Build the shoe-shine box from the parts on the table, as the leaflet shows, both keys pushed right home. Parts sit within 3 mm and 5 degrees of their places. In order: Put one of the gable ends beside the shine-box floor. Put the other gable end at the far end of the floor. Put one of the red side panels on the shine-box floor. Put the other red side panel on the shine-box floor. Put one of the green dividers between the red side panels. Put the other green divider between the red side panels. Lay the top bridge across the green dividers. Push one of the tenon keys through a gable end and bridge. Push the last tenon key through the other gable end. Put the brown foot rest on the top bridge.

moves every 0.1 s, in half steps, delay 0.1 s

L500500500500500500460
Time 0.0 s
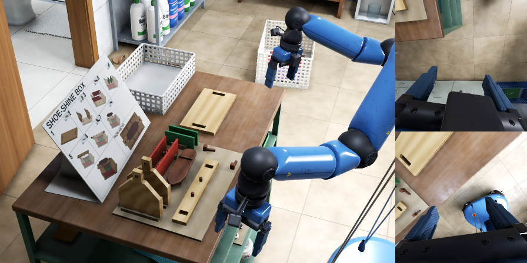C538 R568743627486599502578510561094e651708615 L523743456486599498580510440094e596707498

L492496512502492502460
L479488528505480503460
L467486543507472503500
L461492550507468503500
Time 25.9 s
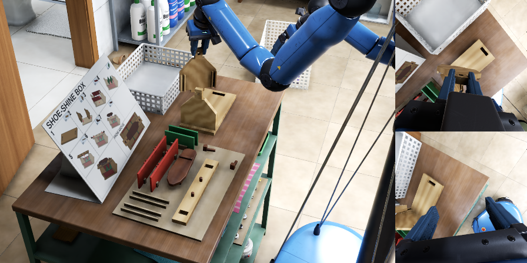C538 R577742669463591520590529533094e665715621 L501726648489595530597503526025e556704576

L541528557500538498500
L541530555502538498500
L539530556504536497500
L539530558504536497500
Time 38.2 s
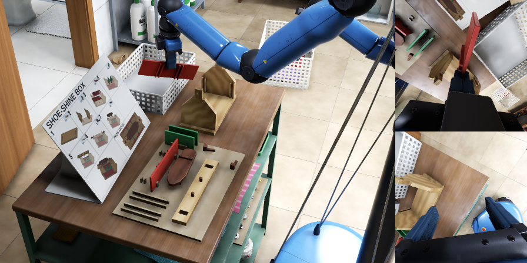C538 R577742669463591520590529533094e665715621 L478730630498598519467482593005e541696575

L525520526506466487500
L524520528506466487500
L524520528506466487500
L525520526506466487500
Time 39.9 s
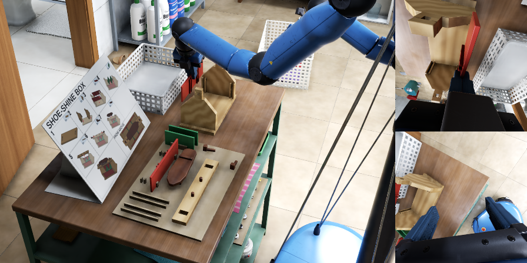C538 R577742669463591520590529533094e665715621 L495750649512594532406500535005e548699577

L505504515
L510508531500498500500
L509508529504498497500
L508508519506500497500
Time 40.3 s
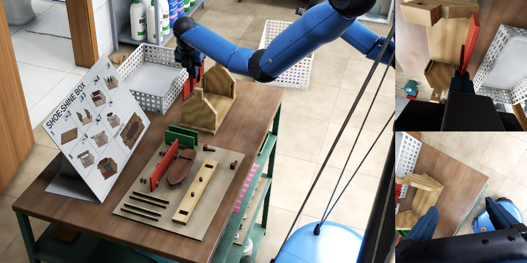C538 R577742669463591520590529533094e665715621 L496752653512594533406500535005e548698579

L503510506504500499500
L500510500
L499506496502500500500
L499502496
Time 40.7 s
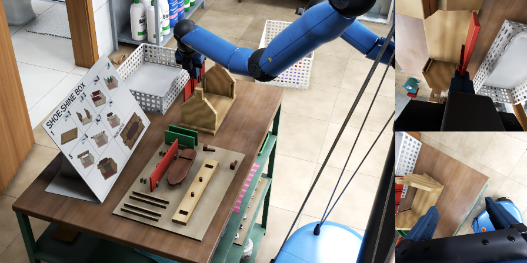C538 R577742669463591520590529533094e665715621 L497754655513593535406500535005e547698579

L500506498496500501500
L500510502493500503500
L503512504
L503514504
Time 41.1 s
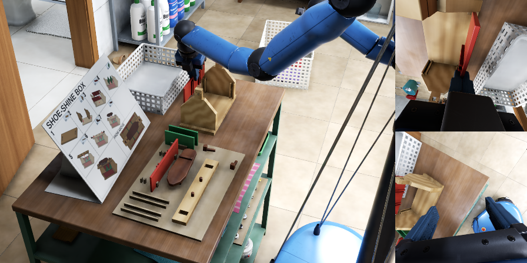C538 R577742669463591520590529533094e665715621 L497756655512594532406500535005e547697580

L502516502
L500516500
L500510498
hold
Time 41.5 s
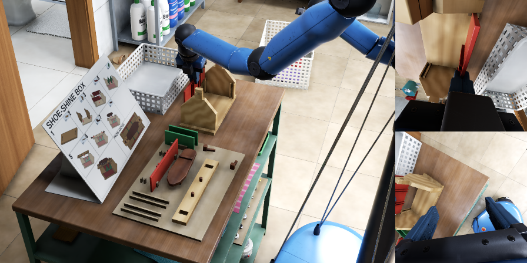C538 R577742669463591520590529533094e665715621 L497759655512594532406500535005e547697581

L500498500
hold
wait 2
L500516500
L500534500
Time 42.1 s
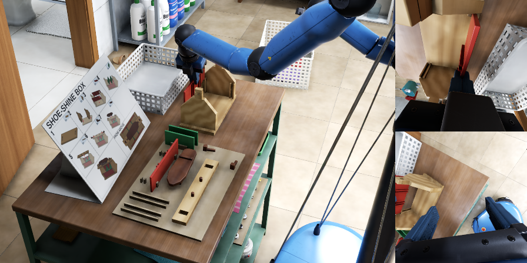C538 R577742669463591520590529533094e665715621 L497759655512594532406500535005e547697581

L500542500
L500540500
L500540500
L500538500
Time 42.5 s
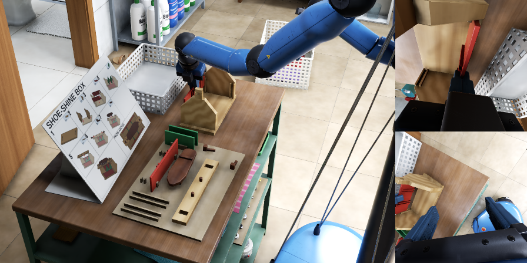C538 R577742669463591520590529533094e665715621 L497768655512594532406500535005e546696582

L500530498
L500520500
L500512500
hold
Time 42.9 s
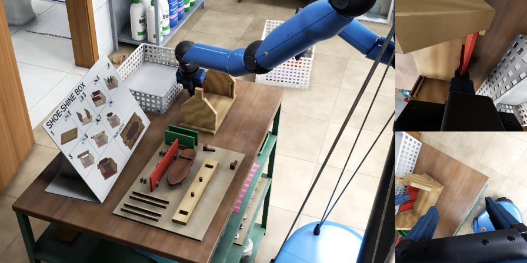C538 R577742669463591520590529533094e665715621 L497775655512594532406500535005e544693583

hold
hold
L502502500500500498517
hold
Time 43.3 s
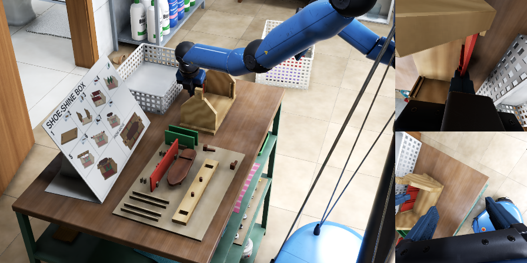C538 R577742669463591520590530533094e665715621 L497775655512594532406500535005e544693584

hold
hold
L500500500
hold
hold
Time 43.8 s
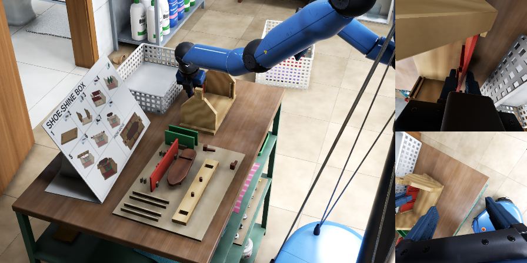C538 R577742669463591520590529533094e665715621 L497775655513594532406501535022e544693584

hold
L500472500
L497446496500500500512
L490434481
L479434465498500500500
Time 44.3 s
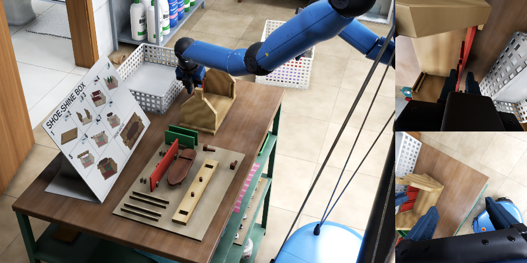C538 R577742669463591520590529533094e665715621 L497770655513594532406500535022e546695582

L465440445
L454450429498500500500
L450458420496500501500
L448460420
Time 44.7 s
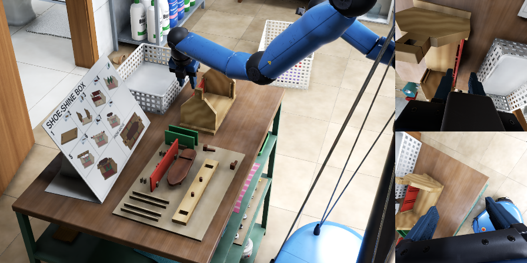C538 R577742669463591520590530533094e665715621 L490756644512594532406500535034e545699575

L450464418498502500500
L453468415496502501500
L459476410
L462486405496500501500
